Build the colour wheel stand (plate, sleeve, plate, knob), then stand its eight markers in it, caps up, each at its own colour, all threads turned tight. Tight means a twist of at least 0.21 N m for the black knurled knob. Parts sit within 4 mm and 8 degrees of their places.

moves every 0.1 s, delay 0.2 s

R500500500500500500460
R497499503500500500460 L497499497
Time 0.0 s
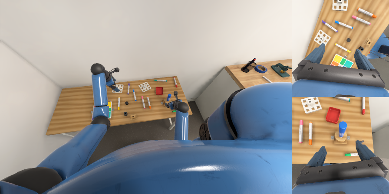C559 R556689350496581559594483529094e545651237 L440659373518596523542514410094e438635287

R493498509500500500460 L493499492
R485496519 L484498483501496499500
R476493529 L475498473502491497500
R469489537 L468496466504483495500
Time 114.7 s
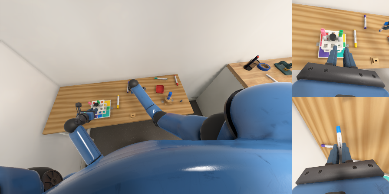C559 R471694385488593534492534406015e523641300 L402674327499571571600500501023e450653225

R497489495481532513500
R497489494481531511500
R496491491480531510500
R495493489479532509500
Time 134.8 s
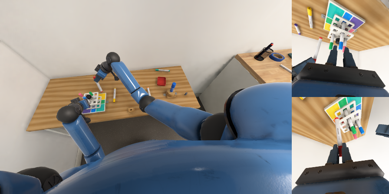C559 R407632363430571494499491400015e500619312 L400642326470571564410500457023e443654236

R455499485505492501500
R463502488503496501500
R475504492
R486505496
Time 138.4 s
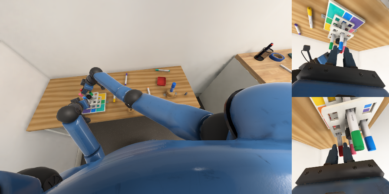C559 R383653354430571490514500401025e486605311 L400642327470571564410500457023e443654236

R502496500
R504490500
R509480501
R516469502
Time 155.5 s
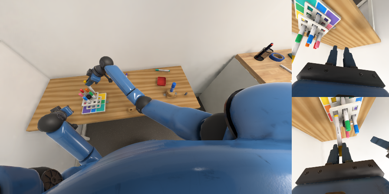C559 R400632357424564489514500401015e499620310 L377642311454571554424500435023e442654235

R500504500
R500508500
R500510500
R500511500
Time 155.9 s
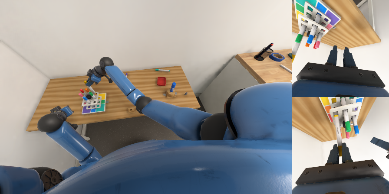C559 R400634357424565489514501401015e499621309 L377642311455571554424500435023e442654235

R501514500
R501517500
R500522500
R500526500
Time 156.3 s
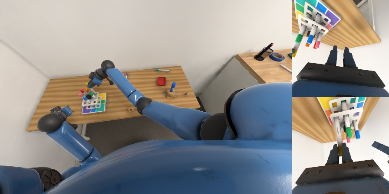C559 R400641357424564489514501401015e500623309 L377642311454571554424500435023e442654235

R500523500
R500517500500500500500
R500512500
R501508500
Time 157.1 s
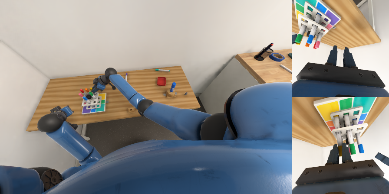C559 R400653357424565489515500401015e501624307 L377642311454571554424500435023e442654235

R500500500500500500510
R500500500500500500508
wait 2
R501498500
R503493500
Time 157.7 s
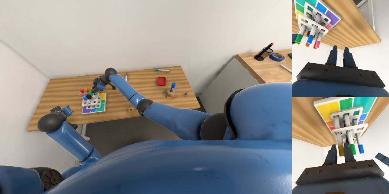C559 R400653357424565489515500401025e501624307 L377642311454571554424500435023e442654235

R507486500
R514474502
R520467507502499500515
R527482518514498501500
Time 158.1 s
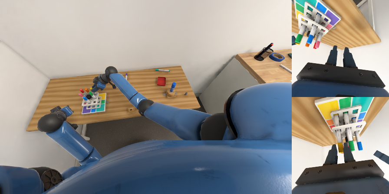C559 R403649357424565489514500401023e502625307 L377642311455571554424500435023e442654235

R531503528526496502500
R527513528533495499500
R521513525536495496500
R519514522537495493500
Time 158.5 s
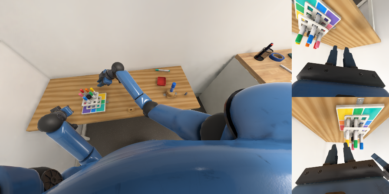C559 R416645367424565507519533408035e510631305 L377642311455571554424500435023e442654235

R519515521536495489500
R518515521535495485500
R519514522533495482500
R520515521531495478500
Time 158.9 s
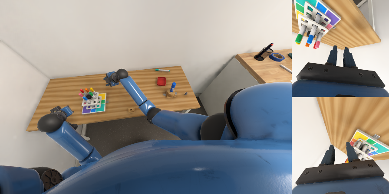C559 R424651377433564538536572441038e515638299 L377642311455571554424500435023e442654235

R520515520529496475500
R520516520526496473500
R520515520523496470500
R520515519519496468500
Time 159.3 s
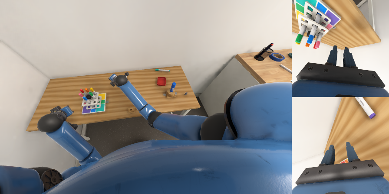C559 R433658387453563562567571478038e515640295 L377642311454571554424500435023e442654235

R520515519516496466500
R521517519513496465500
R522517519509497466500
R522518520505498472500
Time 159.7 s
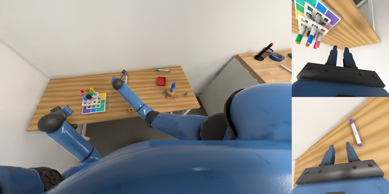C559 R441664394477563575593537497038e513638295 L377642311454571554424500435023e442654235

R520518520502498481500
R515514516501499490500
R509509510
R504504504
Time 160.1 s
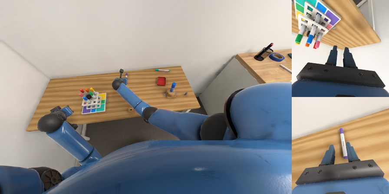C559 R450672403498562579600501502038e509634300 L377642311455571554424500435023e442654235

hold
hold
hold
R499507504
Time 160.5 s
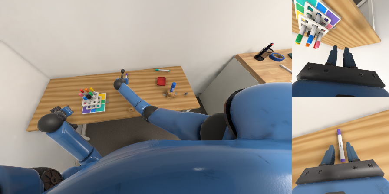C559 R452674405499562579600500502038e509633302 L377642311454571554424500435023e442654235

R499514507
R499516508
R499516507
R500512505
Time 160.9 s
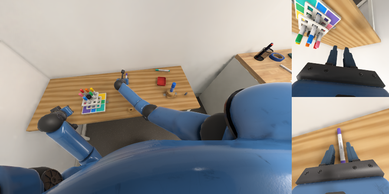C559 R451679407499562579600500502038e507630304 L377642311454571554424500435023e442654235

R500507503
R500503502
hold
hold
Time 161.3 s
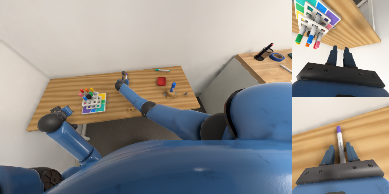C559 R451683409499562579600500502038e505628306 L377642311454571554424500435023e442654235

R500499500500499500462
hold
R501500500500500500500
hold
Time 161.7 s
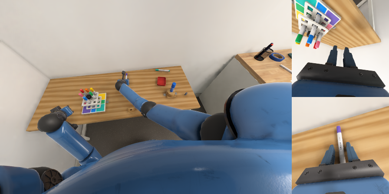C559 R451683409498562579600500503038e506628306 L377642311454571554424500435023e442654235

hold
hold
hold
hold
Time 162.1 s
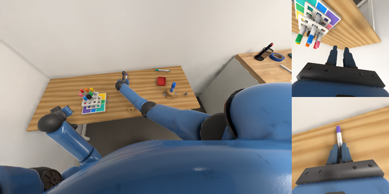C559 R451683409498562579600500502015e506628306 L377642311454571554424500435023e442654235

R500497499 L500497500
R500490499e500491500 L500491500e500491500
R500483500e499480501 L500483500e501482498
R500478500e499477501 L501478499e501478499
R501478499e500480500 L501478499e500479500
R500480499e500479500 L500480500e501480499
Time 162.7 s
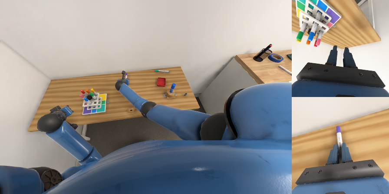C559 R451683409498562579600500502015e506627306 L377641311454571554424500435023e442652235

R500487500e499484501 L500487500e501485498
L500496500
hold
hold
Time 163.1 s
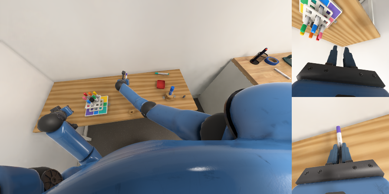C559 R451683409498562579600500502015e506628306 L377642311454571554424500435023e442654235

hold
hold
R501492499
R502486498499502502500
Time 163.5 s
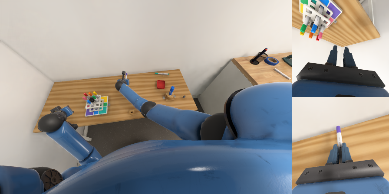C559 R451683409498562579600500502015e506628306 L377642311455571554424500435023e442654235

R506485492497510510500
R510485487494518518500
R511489486492523523500
R510493488491526525500
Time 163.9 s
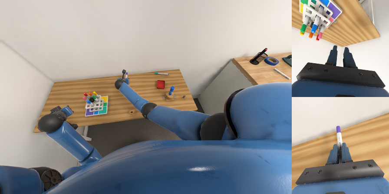C559 R453678407499564577599511492015e509632303 L377642311455571554424500435023e442654235

R508496489491527525500
R507497490491527525500
R506498490491528525500
R506498491491529524500
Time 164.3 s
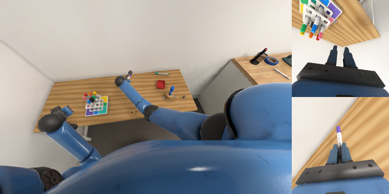C559 R457675401501574567577542452015e511633303 L377642311454571554424500435023e442654235

R506497491490529523500
R506497490490529523500
R506498490490529523500
R506499490489529522500
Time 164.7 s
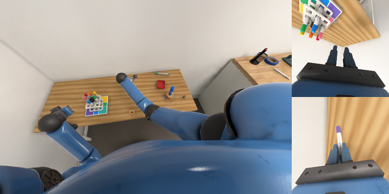C559 R460674397499583555530553421015e512634304 L377642311454571554424500435023e442654235

R505498490489529521500
R505498489488530521500 L501500500500500500515
R506498489487530520500 L506500503
R506498489486530519500 L513500508501500499500
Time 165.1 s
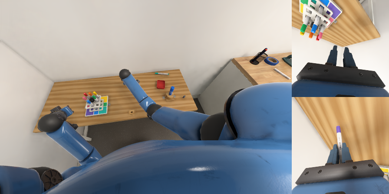C559 R462673392492590543474539412015e515635305 L377642311454571554424500435023e442654235

R505498490486530519500 L526502516505499494500
R505497490485530518500 L537504523509498487500
R505497489484530517500 L542505526513497477500
R505498488483530517500 L543505526515496469500
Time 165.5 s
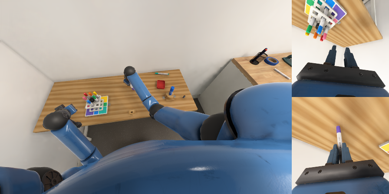C559 R464672388482593531433512426015e518636306 L383642315457571556424506435035e443654234

R505498488482530516500 L543506524512496465500
R505496489481530515500 L542505522508496463500
R505497489480529515500 L541505522503496462500
R505497489479528514500 L541505521499496462500
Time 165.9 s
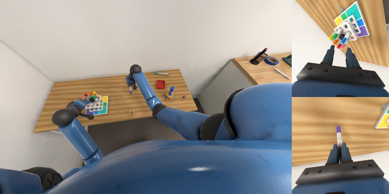C559 R467671383469593518409476466015e523637306 L402645327484572568440547435038e443654234

R506497488477528513500 L541505520494496463500
R506496488476528513500 L540506519489497464500
R506496488475527512500 L539506519484496466500
R505496488474525511500 L540505518479496468500
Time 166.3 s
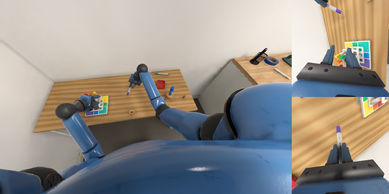C559 R469670377452588503416453526015e530640305 L422648337525571566485570430038e439653243

R506496488472524510500 L539506517476496472500
R507496487471523510500 L538507516473496475500
R508496486470522509500 L540507517471496479500
R509495484470520507500 L542508519472497484500
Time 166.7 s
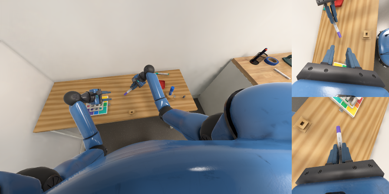C559 R472668372437577490443462572015e535642304 L440651345554572544518542411038e435649258

R512495482474516505500 L537509518480498491500
R514496481480511504500 L530509515488499496500
R512497483488506503500 L520507510495499498500
R508498488495502501500 L511505505
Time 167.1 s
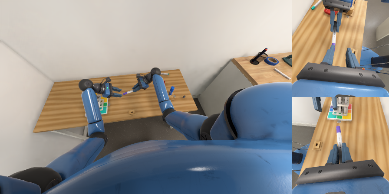C559 R477666364425564480469493595015e540644299 L457655353568571520526503403038e436644270

R503499494 L505503502
hold
R500500500
hold
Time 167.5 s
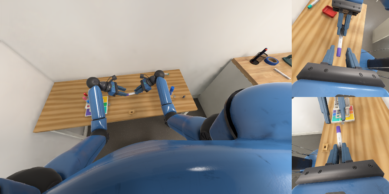C559 R479665361424561478472500596015e541646297 L462657356568571519527500404038e437644271

L500500500
L502506500
L503513501500499501500
L505516502
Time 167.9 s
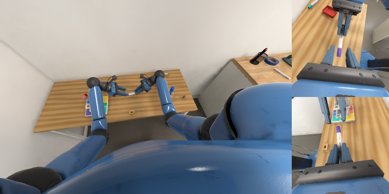C559 R480665360424561478472500596015e541646297 L462657356568571519527500404038e437644271

L506515502
L505511501
L503507500
L501503500
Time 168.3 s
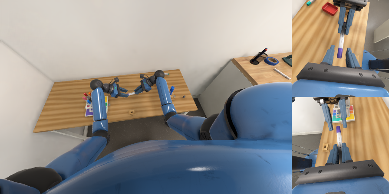C559 R480665360424561478472500596015e541646297 L464665356568571519528500404038e438645269

hold
hold
L500500500500500500462
hold
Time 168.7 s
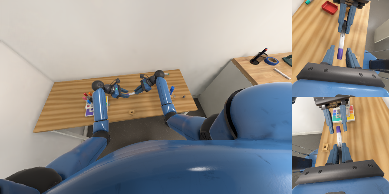C559 R480665360424561478472500596015e541646297 L465666357568571520528500404038e438645269

hold
hold
hold
hold
hold
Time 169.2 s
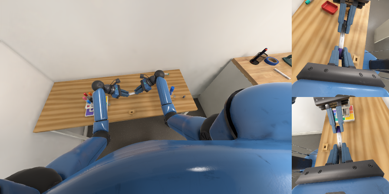C559 R480665361424561478472500596015e541646297 L465666357568571520528500404015e438645269

hold
R500500499500500500519
hold
hold
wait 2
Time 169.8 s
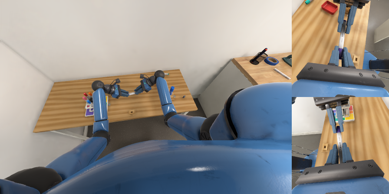C559 R480665360424561478473500596032e541646297 L465666357567571520528500404015e438645269

hold
R502497501
R504491501
R506484502500503500500 L497498498
R507476503500508499500 L490496495501500500500
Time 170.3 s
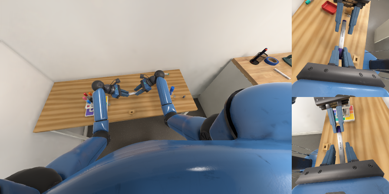C559 R480665360424561478472500596034e541646297 L465666357567571520528500404015e438645269

R504477502500516497500 L480492490505502502500
R496486500500526495500 L468487484513505504500
R490492498500532495500 L462485480521508508500
R490495496500533495500 L461484480528512513500
